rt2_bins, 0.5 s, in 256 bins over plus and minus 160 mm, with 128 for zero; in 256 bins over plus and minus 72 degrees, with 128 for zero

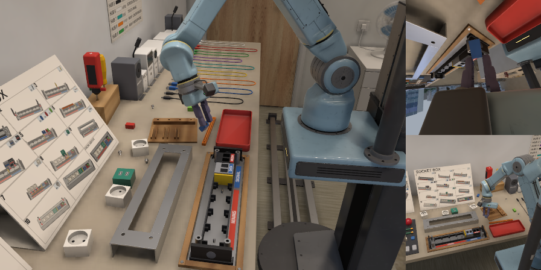R 428 193 954, -39 20 -90, -58 -81 7, 16. Base. Camera 332 1052 1405, 10 -86 -50, -99 -12 1

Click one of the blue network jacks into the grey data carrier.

0 101 191 129 141 151 69 255 128 128 128
